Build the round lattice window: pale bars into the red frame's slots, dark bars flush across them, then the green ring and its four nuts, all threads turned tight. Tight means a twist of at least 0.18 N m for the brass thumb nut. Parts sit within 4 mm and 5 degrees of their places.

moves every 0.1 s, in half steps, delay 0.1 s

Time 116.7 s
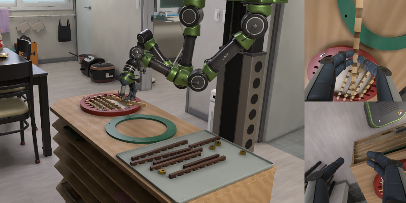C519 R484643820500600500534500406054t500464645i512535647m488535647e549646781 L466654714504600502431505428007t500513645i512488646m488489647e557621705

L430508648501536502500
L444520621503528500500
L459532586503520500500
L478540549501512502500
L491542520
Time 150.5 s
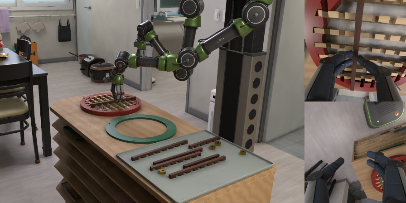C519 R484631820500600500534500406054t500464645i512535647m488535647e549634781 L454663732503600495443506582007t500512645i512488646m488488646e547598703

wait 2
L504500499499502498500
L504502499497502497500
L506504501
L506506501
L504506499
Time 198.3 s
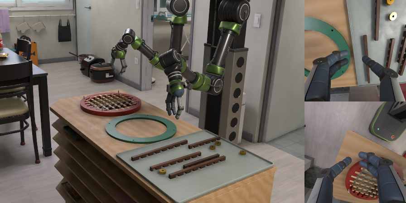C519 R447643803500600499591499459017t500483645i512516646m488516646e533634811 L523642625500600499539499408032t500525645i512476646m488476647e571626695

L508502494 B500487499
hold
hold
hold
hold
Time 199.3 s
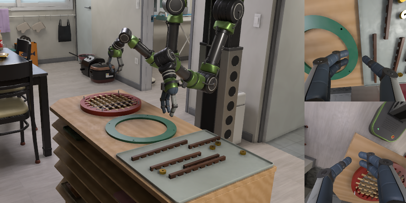C519 R444642807500600499591500459017t500483645i512516646m488516646e531634813 L520642629500600499539500408032t500525645i512476646m488476647e569626698

L509510482500494500500t500495500i500504500m500505500
L515524459500486500500
L528548420500474500500t500495500i500504500m500505500
L537568391500464500500t500495500i500504500m500505500
L537572391500464500500i500504500m500503500
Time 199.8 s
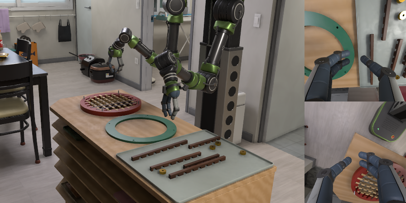C519 R444642807500600499591500459017t500483645i512516646m488516646e531634813 L523648619500600500550500413022t500520645i512480646m488482647e569625694

L533560411500470500500t500497499i500502500m500503499
L521540447t500499500i500502500m500501500
L511522475
hold
L502502499
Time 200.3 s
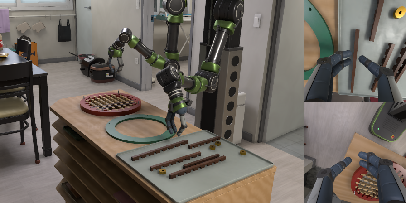C519 R444642807500600499591500459017t500483645i512516646m488516646e531634813 L527657607500600500560500420017t500517645i512483646m488484647e568622687

L501502502
hold
hold
hold
L501498502
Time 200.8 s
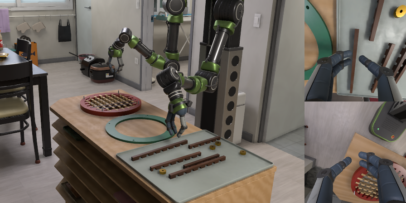C519 R444642807500600499591500459017t500483646i512516646m488516646e531634813 L527657607500600500560500420016t500517645i512484646m488484647e568622688

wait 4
L503498500
hold
hold
L487506490500498500500t500502500i500498500m500498500
L472514479
L455522467t500502500
L446528459
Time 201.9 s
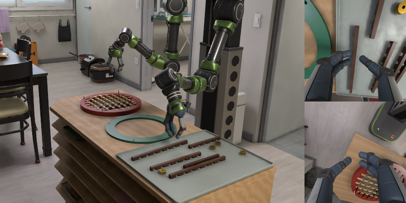C519 R444642807500600499591500459017t500483645i512516646m488516646e531634813 L524659604500600500561500421020t500519645i512482646m488482647e565620685

L446528459498500501500
L452526464
L469526479
L485530489
L496528498
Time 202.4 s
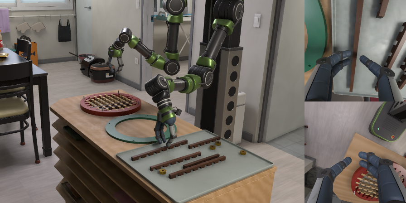C519 R444642807500600499591500459017t500483645i512516646m488516646e531634813 L515665598500600500561500421020t500519645i512482646m488482647e559614679

L500524500
hold
hold
hold
hold
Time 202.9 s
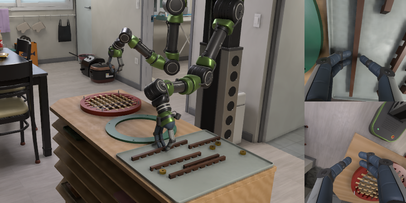C519 R444642807500600499591500459017t500483645i512516646m488516646e531634813 L515669597500600500561500421020t500519645i512482646m488482647e559614679

hold
L501500502t500495500i500504500m500506500
hold
Lt500495500
Lt500495500i500504500m500506500
Lt500495500i500504500m500506500
Lt500500499m500501500
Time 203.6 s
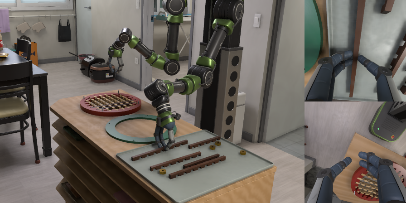C519 R444642807500600499591500459017t500483645i512516646m488516646e531634813 L515669597500600500561500421009t500514646i512487646m488488648e559614679

Lt500501499i500504500m500500499
Lt500495498i500502499m500505498
L501494502t500489497i500504498m500509497
L501486502t500485495i500506497m500511496
L501470502i500508497m500512496
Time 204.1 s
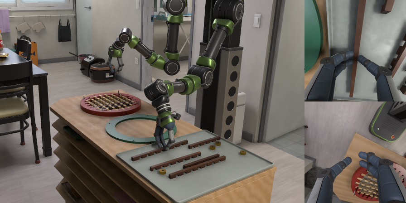C519 R444642807500600499591500459017t500483645i512516646m488516646e531634813 L515668597500600500561500421007t500512645i512487646m488488647e559614679

L501452504500498500500t500488495i500509496m500512495
L494426518498490501500
L484404534495478504500
L470384564486462514500
L458372587475448529500
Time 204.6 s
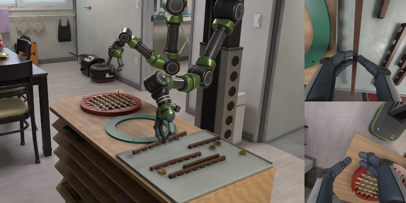C519 R444642807500600500591500459017t500483645i512516646m488516646e531634813 L514656600498600498566500425007t500512645i512488646m488488647e558615680

L457378598461444547500
L459392598454444561500
L462416596456448573500
L462436596462450580500
L456460601476450587500
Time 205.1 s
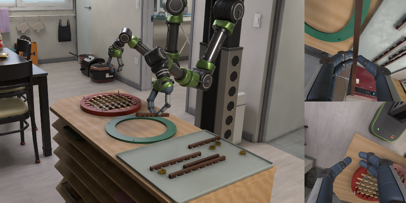C519 R444642807500600499591500459017t500483645i512516646m488516646e531634813 L504635618469589467587512453007t500512645i512487646m488488647e564624697

L451476608491452590500
L445492615510454590500
L442500621527456589500
L438504626545458582500
L437504627558462577500
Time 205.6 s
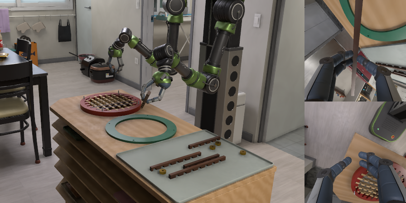C519 R444642807500600499591500459017t500483645i512516646m488516646e531634813 L491630642436558450572568486007t500512645i512487646m488488647e577631712

L435502629572464568500
L432502628581466560500
L431500630588468550500
L431500630591468539500
L429498628596464525500
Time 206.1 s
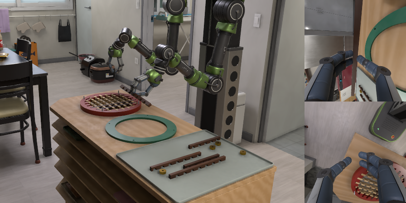C519 R444642807500600499591500459017t500483645i512516646m488516646e531634813 L479631665425552460539584536007t500512645i512487646m488488647e579632715

L431496627597462511500
L430496623594458495500
L430500620590454480500
L432508613580452462500
L436518607572448449500
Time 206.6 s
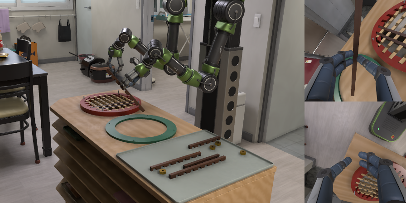C519 R444642807500600499591500459017t500483645i512516646m488516646e531634813 L465631690433571477518545588007t500512645i512487646m488488647e566628713

L441536601562446436500
L441554598551444430500
L441574601538438427500
L437586606528432430500
L435586619521424447500
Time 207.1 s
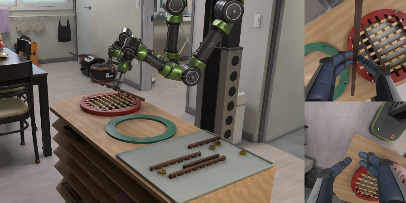C519 R444642807500600499591500459017t500483645i512516646m488516646e531634813 L453642711479597492490506599007t500512645i512487646m488488647e543618714

L433578623512420464500
L444568608504430483500
L458558581501446494500
L477552548500468500500
L490546519
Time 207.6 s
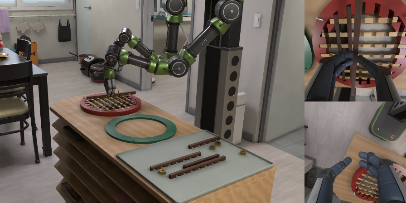C519 R444642807500600499591500459017t500483646i512516646m488516646e531634813 L442658733504600495446506584007t500512645i512487646m488488647e535612722

L498532504
L502518499500498503500
hold
hold
hold
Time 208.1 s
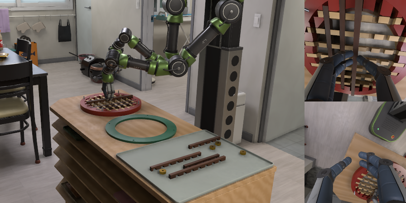C519 R444642807500600499591500459017t500483645i512516646m488516646e531634813 L441662734503600495443506582007t500512645i512487646m488488647e536612723

hold
hold
L502500499
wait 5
L504496499
hold
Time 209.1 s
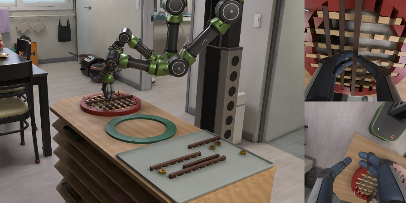C519 R444642807500600499591500459017t500483645i512516646m488516646e531634813 L441662734503600495443506582007t500512645i512487646m488488647e536612723

hold
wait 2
L504500499502502499500
L506502501502504496500
L507502499502504496500
L506502501502504496500
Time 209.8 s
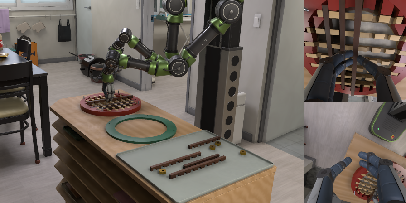C519 R444642807500600499591500459017t500483646i512516646m488516646e531634813 L441663734504600496445506583007t500512645i512487646m488488647e535612723

L504504499
L504506499
L504508499
L503508500
Lt500489496i500510496
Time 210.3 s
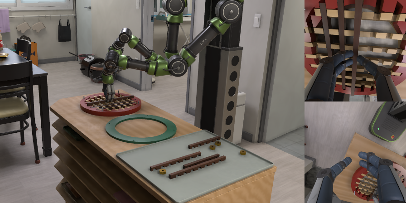C519 R444642807500600499591500459017t500483645i512516646m488516646e531634813 L442664734505600496446506584007t500512645i512487646m488488647e535612723

L503502500
hold
hold
L502498499500502500500
hold
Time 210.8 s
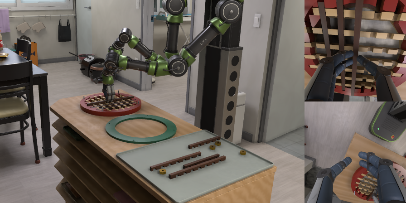C519 R444642807500600499591500459017t500483645i512516646m488516646e531634813 L442665734505600496446506584007t500512646i512488646m488489647e535612723

L500498500
hold
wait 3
L503500500t500494498i500505498m500506498
Lt500501500i500501500m500501500
Lt500502500i500498500m500498500
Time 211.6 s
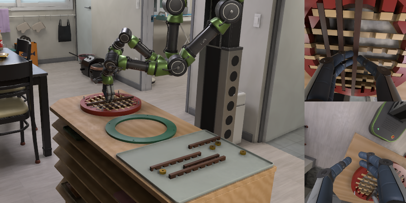C519 R444642807500600499591500459017t500483645i512516646m488516646e531634813 L441665734506600496446506584007t500513646i512488646m488488647e534611723

Lt500503500i500497500m500497500
L504492499t500503500i500496500m500496500
L503484500
L499480506505500506500i500499500m500497499
L495482512509500511500
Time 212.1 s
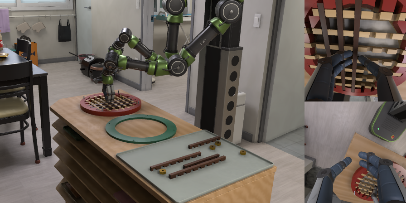C519 R444642807500600499591500459017t500483645i512516646m488516646e531634813 L441663734505600497446506584016t500517646i512484646m488484647e535612723

L491492515t500500499m500499499
L491502518504500507500
L493510514
L496516508
L500516503
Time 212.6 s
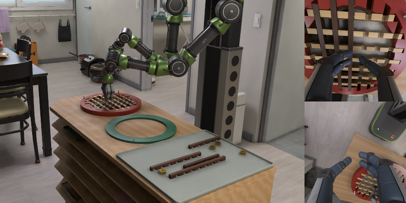C519 R444642807500600499591500459017t500483645i512516646m488516646e531634813 L440663737500600500446501584016t500517645i512484646m488483646e535612723

L503512500
L503506500
hold
hold
L503478500
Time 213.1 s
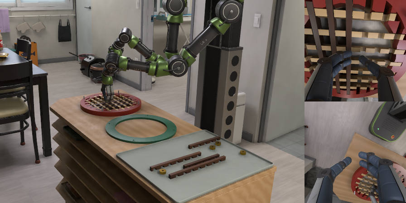C519 R444642807500600499591500459017t500483645i512516646m488516646e531634813 L439665737500600499446500584016t500517645i512484646m488484646e535612723

L505456496502502499500i500500501m500500501
L511442485500508500500
L523444465501518502500
L545456432500538503500
L565466400499556506500
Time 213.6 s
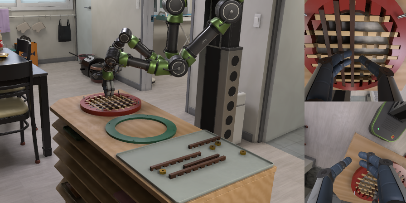C519 R444642807500600499591500459017t500483645i512516646m488516646e531634813 L442657733500600500454500589016t500517645i512484647m488483647e536613721

L582472376494570518500
L592474367488576533500
L594476368480574551500
L591478378470570561500
L588484383460566564500
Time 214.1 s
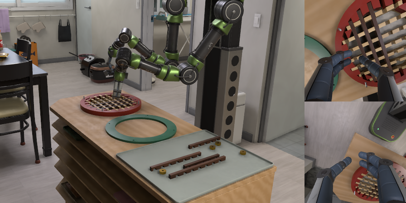C519 R444642807500600499591500459017t500483645i512516646m488516646e531634813 L459651705470595494504507600016t500517645i512484647m488483647e552623713

L586488385450562562500
L588494381438560551500
L589496375429556540500
L592500370418554523500
L594500366412552510500
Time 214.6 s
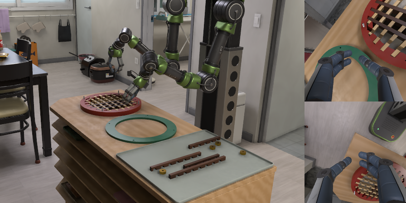C519 R444642807500600499591500459017t500483645i512516646m488516646e531634813 L474650682438575479531548582016t500517645i512484647m488483647e576631714

L596500361411550490500
L595498357413546473500
L593498356417544459500
L595500354421544448500
L594498353431544438500
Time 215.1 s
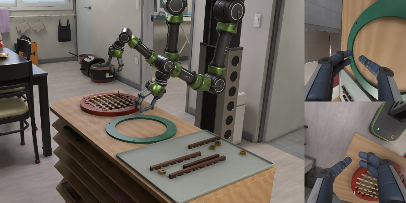C519 R444642807500600499591500459017t500483645i512516646m488516646e531634813 L494650651439567458564573523016t500517645i512484647m488483647e583633715

L592498354440546430500
L591496355456548422500
L587496358471550418500
L583496362490554415500
L578500368507556417500
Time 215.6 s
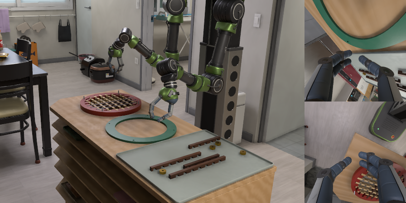C519 R444642807500600499591500459017t500483645i512516646m488516646e531634813 L510650625459580457591537483016t500517645i512484647m488483647e576630706

L573504372525558420500
L572508376535558427500
L573512372543564436500
L580516367544570446500
L584518363533574462500
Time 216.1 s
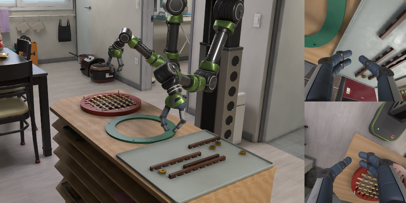C519 R444642807500600499591500459017t500483645i512516646m488516646e531634813 L526653597494599492582500443016t500517645i512484647m488483647e565619683

L584522369522574477500
L570526393511562488500
L551528424505546496500
L530524457500526500500
L513514479
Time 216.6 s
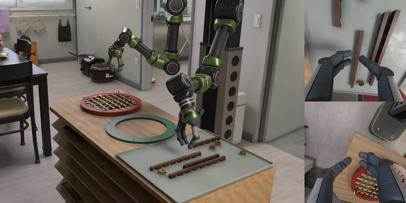C519 R445642807500600499591500459017t500483645i512516646m488516646e531634813 L538658580501600501558501419016t500517645i512484647m488483647e567612670

L505508493
hold
hold
L500500503
hold
hold
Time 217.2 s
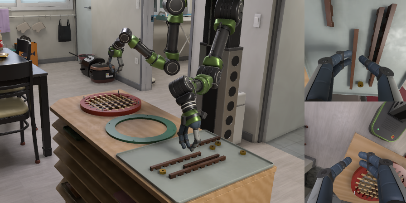C519 R444642807500600499591500459017t500483645i512516646m488516646e531634813 L538660579500600500557500418016t500517645i512484647m488483647e568612670

hold
hold
L498498504
hold
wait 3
L485506491t500503500i500498499m500498499
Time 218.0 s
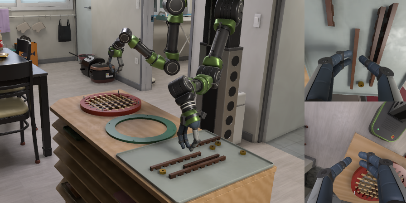C519 R444642807500600499591500459017t500483645i512516646m488516646e531634813 L538660579500600500557500418016t500517645i512484647m488483647e568612670

L469514481500502500500
L456522474i500498500m500498500
L451524473
L463530481
L480532491
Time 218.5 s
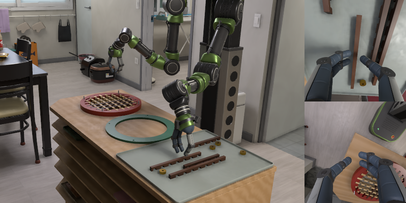C519 R444642807500600500591500459017t500483645i512516646m488516646e531634813 L530665574500600501556500417021t500520645i512482647m488481647e563605665

L494530499
L501522502
L501512502
hold
hold
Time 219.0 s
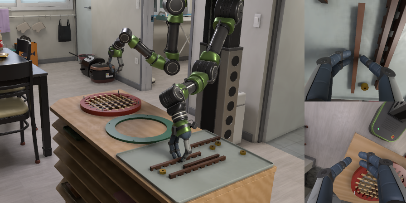C519 R444642807500600499591500459017t500483645i512516646m488516646e531634813 L529669574500600500556500417021t500520645i512482647m488481647e562604664

hold
hold
L501500502t500496501i500506500m500506500
hold
Lt500495500i500506500m500506500
Lt500494500i500506500m500506500
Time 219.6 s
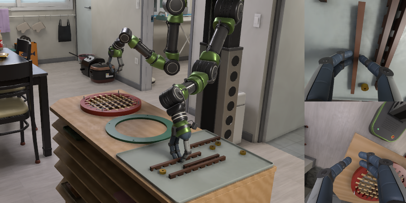C519 R444642807500600499591500459017t500483645i512516646m488516646e531634813 L529669574500600500556500417012t500516646i512487647m488487647e562604664

Lt500494500i500506500m500506500
Lt500499500i500501500m500506500
Lt500496498i500503498m500503498
Lt500491496i500507497m500506497
L503494503t500486494i500510496m500508496
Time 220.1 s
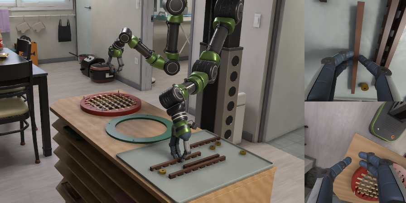C519 R444642807500600499591500459017t500483645i512516646m488516646e531634813 L529669574500600500556500417008t500514646i512489647m488489647e562604664

L503486503t500487494i500510496m500509496
L503468503i500510496m500510496
L499452506500498500500
L491436518498492501500i500511496
L481428537498482501500
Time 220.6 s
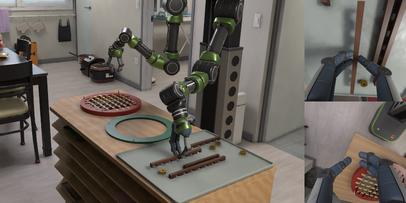C519 R444642807500600500591500459017t500483645i512516646m488516646e531634813 L529662575500600500558500418007t500513645i512489647m488489647e562605665

L460422572497464503500
L444418605494446508500
L429412631481436521500
L428408642467432535500
L433414638457434551500
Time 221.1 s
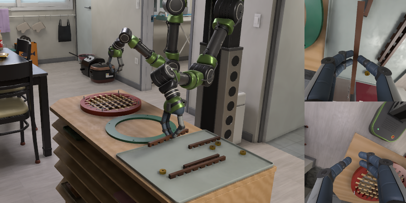C519 R444642807500600500591500459017t500483645i512516646m488516646e531634813 L518647593492599489581500441007t500513645i512489647m488489647e560613676

L440426632453440562500
L443444625457444574500
L443460625465450580500
L438476629480452586500
L433490636496454589500
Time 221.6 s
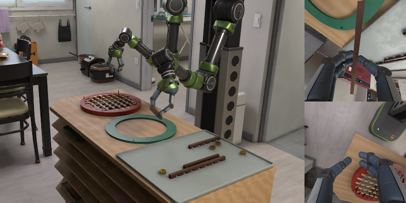C519 R444642807500600499591500459017t500483645i512516646m488516646e531634813 L505635618458578454591532472007t500513645i512489647m488489647e569627700

L427498644517456590500
L423502649533460587500
L420502651552462582500
L419502653564466574500
L417502654576468564500
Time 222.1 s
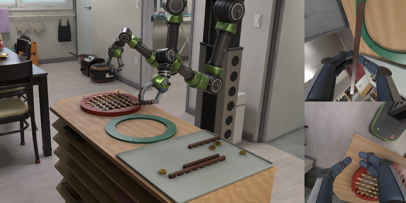C519 R444642807500600499591500459017t500483645i512516646m488516646e531634813 L489635647433556452561579508007t500513645i512489647m488489647e579632713

L416500655583470553500
L414500657590468540500
L413498655594468526500
L413498652596464509500
L413498649596460494500t500489496i500511495m500511495
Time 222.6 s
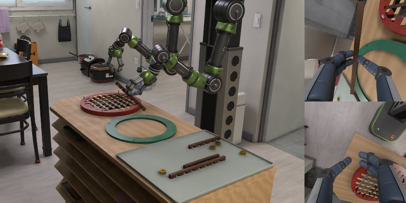C519 R444642807500600499591500459017t500483645i512516646m488516646e531634813 L472635678427561469530569566007t500513645i512489647m488489647e575631715

L415500645589456476500
L417506638581452459500
L421518630568450444500
L424530622556448433500
L424548622544444427500
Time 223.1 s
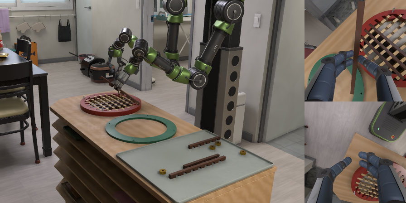C519 R444642807500600499591500459017t500483645i512516646m488516646e531634813 L454639708461591489509516598007t500513645i512489647m488490647e554623713

L424560625534440428500
L420568636524432438500
L418566643516426453500
L419556647507424471500
L422544642503426485500
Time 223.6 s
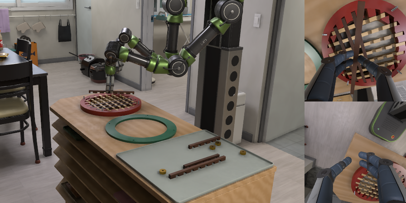C519 R444642807500600499591500459017t500483646i512516646m488516646e531634813 L439652735501600495466506594007t500513645i512489647m488490647e531609721

L439540615501440494500
L457542583500456500500
L476546546500474503500
L488544520
L495532504
